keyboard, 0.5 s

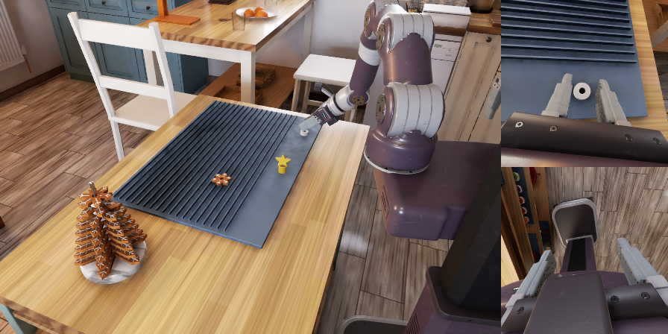R 632 419 796, 0 100 0, 99 0 -14, 94. L 199 640 1134, -60 71 37, 51 -1 86, 37. Base. Camera 693, 0 59 81, 100 -1 0

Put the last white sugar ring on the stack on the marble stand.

L> a8 f22 w2
